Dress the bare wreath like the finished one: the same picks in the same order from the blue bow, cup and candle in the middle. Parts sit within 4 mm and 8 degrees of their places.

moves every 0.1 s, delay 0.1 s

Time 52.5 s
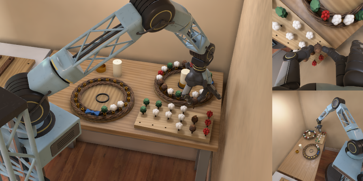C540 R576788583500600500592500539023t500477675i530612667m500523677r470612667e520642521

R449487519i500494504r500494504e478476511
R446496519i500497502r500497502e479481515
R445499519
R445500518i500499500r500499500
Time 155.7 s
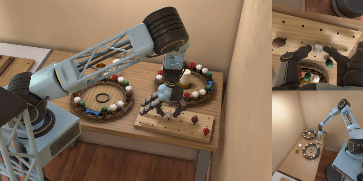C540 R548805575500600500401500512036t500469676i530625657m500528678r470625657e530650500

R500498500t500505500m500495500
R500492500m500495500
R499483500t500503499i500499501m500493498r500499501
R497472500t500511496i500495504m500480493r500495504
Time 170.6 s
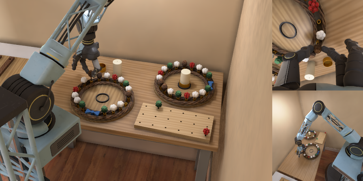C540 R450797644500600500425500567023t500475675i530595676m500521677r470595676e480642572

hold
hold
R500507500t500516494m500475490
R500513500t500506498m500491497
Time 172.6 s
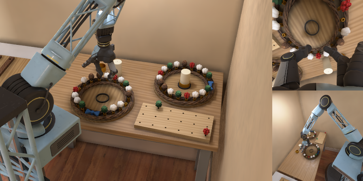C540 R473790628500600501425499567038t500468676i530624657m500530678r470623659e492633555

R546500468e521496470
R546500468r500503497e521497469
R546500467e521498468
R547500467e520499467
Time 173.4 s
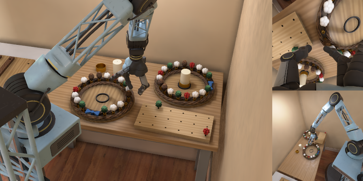C540 R511790602500600500425500566038t500468676i530625657m500530678r470622659e510632528

R546500468e515504467
R547499468e515504468
R546499468e514505468
R546500468e514507468
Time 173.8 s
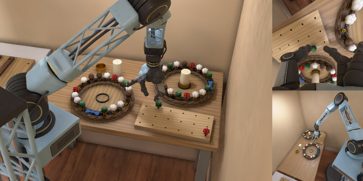C540 R530790589500600500425500567038t500468676i530625657m500530678r470622659e516633515

R546501468
R547500468
R547500468
R546500468
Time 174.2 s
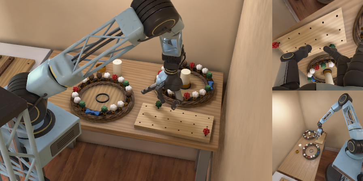C540 R549790576500600500425500566038t500468676i530625657m500530678r470622659e522636501

R546500468e511513470
R546500467
R547500467
R545500469
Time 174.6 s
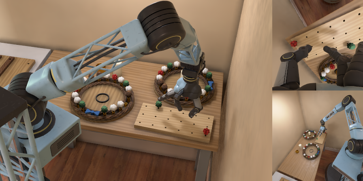C540 R568790562500600500425500567038t500468676i530625657m500530678r470622659e527642489

R539500474
R532501478
R523502484e505510488
R515502489
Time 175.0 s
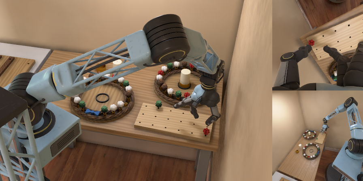C540 R584790551500600500425500567038t500468676i530625657m500530678r470622659e530647482

R508503495
R504502498
R501502500
hold
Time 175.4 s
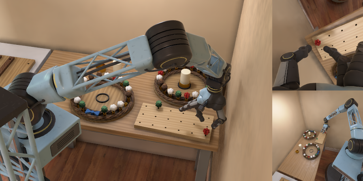C540 R589791548500600500425500567038t500468676i530625657m500530678r470622659e531649479

hold
hold
R499511500
R499522500
R500529500
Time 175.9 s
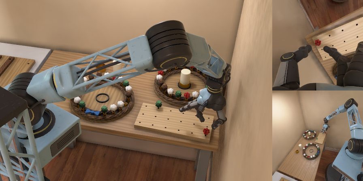C540 R589792548500600500425500567038t500468676i530625657m500530678r470622659e532650480

R500527500
R500520500
R500512500
R500505499
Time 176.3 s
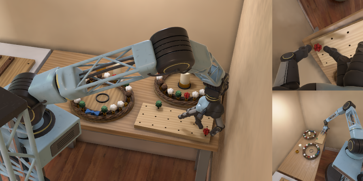C540 R589803548500600500425500567038t500468676i530625657m500530678r470622659e535657482

hold
hold
hold
Rt500503500m500498500r500502498
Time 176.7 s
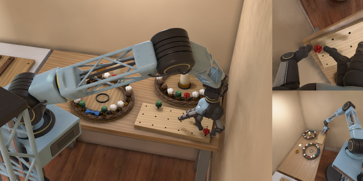C540 R589805548500600500425500567038t500468676i530625657m500530678r470622659e535657482

R500500500t500506500m500495500
Rm500495500
Rt500506500m500495500r500503497
Rt500506500m500495500
R500499500t500506500m500495500
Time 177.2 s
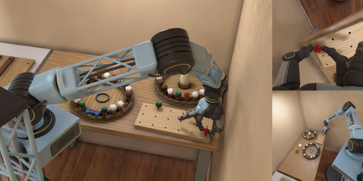C540 R589805548500600500425500567028t500474676i530625657m500525678r470621660e535657482

R500492500t500507497i500497502m500488496r500502498
R499483501t500514494i500494505m500477490r500499501
R494472503t500519491i500493506m500468485r500495504e492482494
R487467507t500520492i500492506r500493506
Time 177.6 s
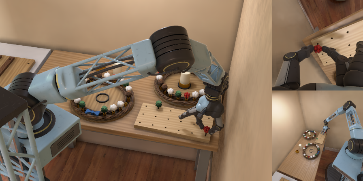C540 R589800548500600500425500567024t500476676i530621660m500523678r470619662e534655482

R473470515t500521492i500492506m500468486r500492506
R461477523t500521491i500492506m500466484r500493505
R452487528t500522491i500492505r500495504
R450495528i500492505e488480520
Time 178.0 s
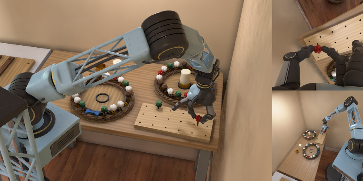C540 R577789555501600500425500567023t500477675i530612667m500523678r470609670e529644483

R449499528i500492505e490485522
R449500528i500492505
R449500528i500492505r500499500
R449500528
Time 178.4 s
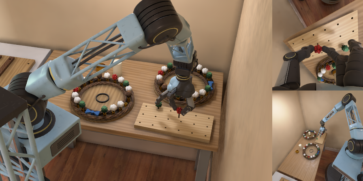C540 R556789566501600500426501567023t500477675i530602673m500523678r470608670e523636493

R450500528r500498501e488489528
R450499529r500495503e488491528
R449500528r500493504e486491530
R449500529e485491532
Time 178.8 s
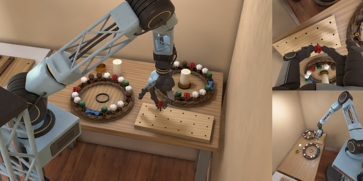C540 R535789578501600500426500567023t500477675i530598675m500523678r470605672e518631505

R449500528e484493532
R450500528e483493532
R450501528r500498501e483495533
R451502527e483497534
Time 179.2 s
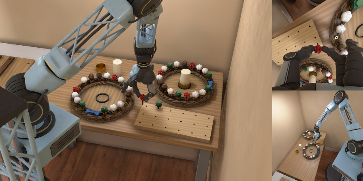C540 R515789589500600500426500567023t500477675i530598676m500523678r470600674e511628519

R457504524e485500530
R467506518e489502525
R480509511e495505518
R490511505e499507513
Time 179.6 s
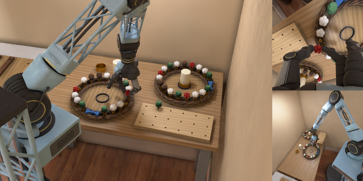C540 R499791598500600500426500567023t500477675i530598675m500523678r470599675e504627531

R496510502e501507507
R499505501
R500502500
hold
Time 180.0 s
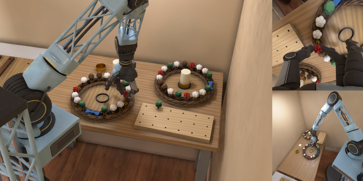C540 R497794599500600500425500567023t500477675i530598675m500523678r470599675e504629535

hold
hold
R500503500
R499507500
R499510501
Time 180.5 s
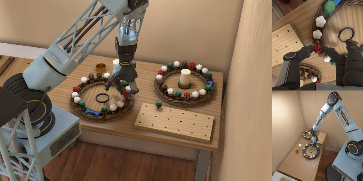C540 R497795599500600500425500567023t500477675i530598675m500523678r470599675e504630535

R500510500
hold
R500502500
hold
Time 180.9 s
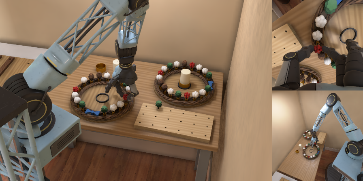C540 R497799599500600500425500567023t500477675i530598676m500523678r470599675e504632538

hold
R500507500t500516494m500473489r500499500
R500514500t500506498m500490497
R500513500t500499500m500500501r500501500
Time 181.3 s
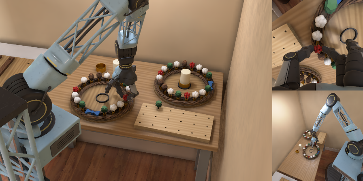C540 R497800599500600500425500567023t500477675i530598676m500523678r470598675e504632538

R501506500m500501500r500501500
Rt500499500
Rt500499500m500500499
R500500500t500497500m500502500
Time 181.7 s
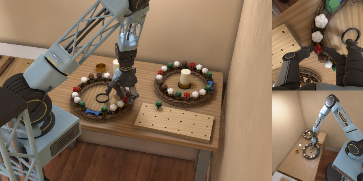C540 R497803599500600500425500567027t500475675i530598676m500525678r470599675e505634540

R500497500t500493500i500509495m500505500r500508495
R502489500t500493500i500515491m500506500r500514491
R507481499t500495500i500519487m500503500r500515490
R517475497i500517487r500515489
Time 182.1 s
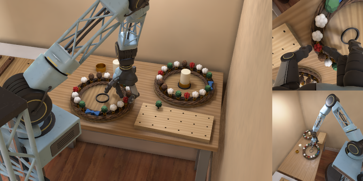C540 R497800599500600500425500567037t500469676i530608670m500530678r470608670e505633539

R528475496i500512490r500513490
R540480495i500508493r500510492e517499468
R548487493i500505496
R554494492r500503497
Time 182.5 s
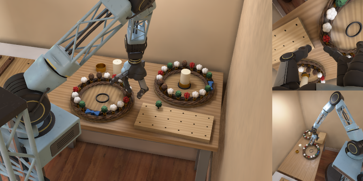C540 R510791598500600500425500567039t500468676i530622658m500530678r470622659e508630529

R553499493
R546502494
R537502495
R526502497
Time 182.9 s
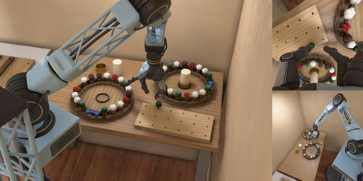C540 R530791595499600500425500567039t500468676i530625657m500530678r470624657e516635519

R518502498
R510503499e505506497
R505502500
R502501500
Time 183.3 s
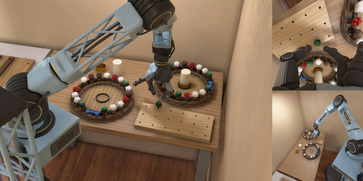C540 R537792594500600500425500567039t500468676i530625657m500530678r470624657e519638517

hold
hold
hold
R500510500
R500521500
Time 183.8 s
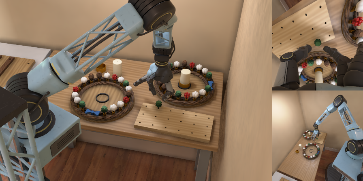C540 R537792594500600500425500567039t500468676i530625657m500530678r470624657e520638517

R500529500
R499528500
R499520500
R500512500
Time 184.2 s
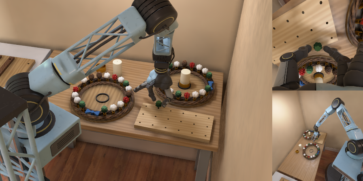C540 R537803594500600500425500567039t500468676i530625657m500530678r470624657e522644521

R500504500
hold
hold
R500500500
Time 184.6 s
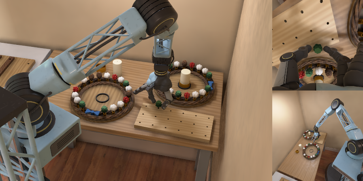C540 R537805594500600500425500567039t500468676i530625657m500530678r470624657e522646522

Rt500501500m500498500
Rt500504500m500495500
R500501500
Rt500504500m500495500
Rt500504500m500495500
R500499500t500504500m500495500
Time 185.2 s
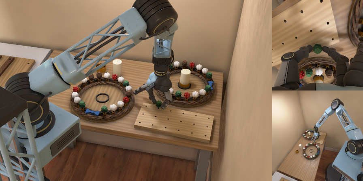C540 R537805594500600500425500567030t500472676i530625657m500525678r470624657e523646522

R500498500t500504500m500495500
R500491500t500503499i500499501m500493498r500500501
R500483500t500512496i500494505m500480492r500497503e497491492
R497471501t500520492i500493506m500469485r500493506e494483488
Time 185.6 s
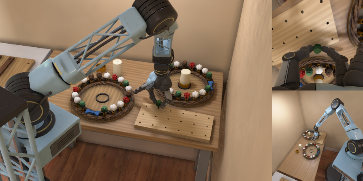C540 R537803594500600500425500567026t500473676i530624657m500523678r470625656e522646522

R493463502t500522491i500492506m500467484r500491507
R482458506t500523491i500492506m500467484r500491507
R470460510i500492506r500495504
R457471515t500522492i500492505r500497502
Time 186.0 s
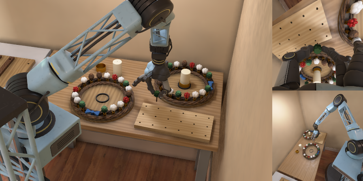C540 R532788596500600500425500567023t500475675i530615665m500521677r470610669e518636517

R451483517i500492505e480482516
R447494519i500492505r500499500e481488522
R446498519i500492505r500498501e481491525
R445500519i500492505r500496502e480493527
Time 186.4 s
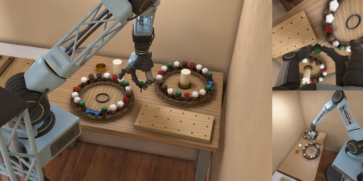C540 R512782603500600500425500567023t500475675i530606671m500521677r470608670e509627523

R445500519i500491504r500494503e479494527
R445500518e478494527
R445500518i500495502r500494503e478495528
R445500518r500494503e478497528
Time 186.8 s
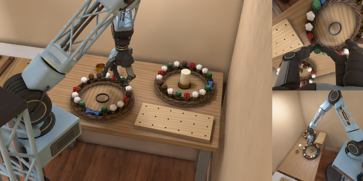C540 R490782610500600500425500567023t500475675i530596675m500521677r470602673e500624534

R446500519e477498528
R446500519r500495502e476499527
R445500518e475500527
R445500518e474501527
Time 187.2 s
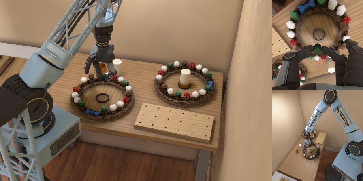C540 R468782618500600500425500567023t500475675i530595676m500521677r470596676e490623546

R446501518e474502527
R447506518e474506530
R450513517e475511532
R461520514e479515530
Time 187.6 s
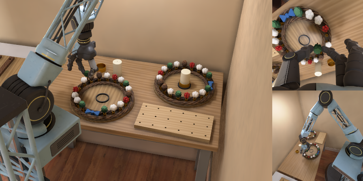C540 R445783625500600500426500567023t500475675i530595676m500521677r470595676e479624558

R474524509e485517525
R487522504e492515518
R495517501e497511512
R499510501
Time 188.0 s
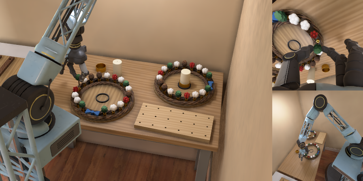C540 R436792629500600500426500567023t500475675i530595676m500521677r470595676e472630568

R500506500
hold
hold
R501500500
hold
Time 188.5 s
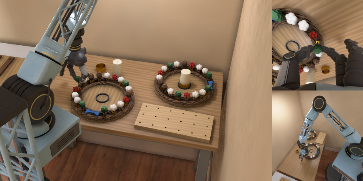C540 R436795629500600500425500567023t500475675i530595676m500521677r470595676e471632570

hold
hold
R500503500
R500506501
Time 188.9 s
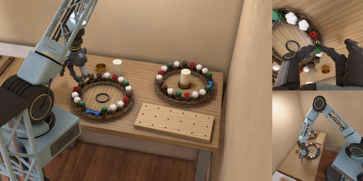C540 R436795629500600500425500567023t500475675i530595676m500521677r470595676e472632570

R500509501
R500509500
R500507499
hold
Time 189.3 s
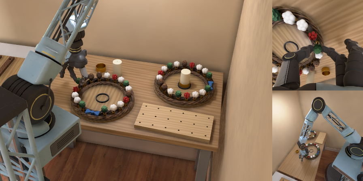C540 R436798629500600500425500567023t500475675i530595676m500521677r470595676e471634572

R500500500
hold
R500501500t500516494m500474489
R500507500t500506498m500491497
R500512500t500499500m500500501
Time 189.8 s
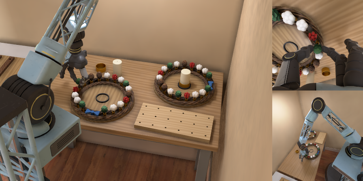C540 R436799629500600500425500567023t500475675i530595676m500521677r470595676e471635573

R500511500m500501500
R500506500t500499500
R500502499t500499500m500500499
R500500499t500497500m500502499
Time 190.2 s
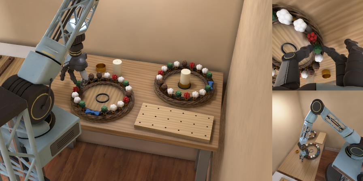C540 R436803629500600500425500567027t500473675i530595676m500524678r470595676e470637575

R500499499t500492500i500510495m500508499r500510495
R500497500t500491500i500519489m500509500r500519489
R501491500t500494500i500520488m500506500r500520488
R501483500t500499501i500519487m500502501r500519487
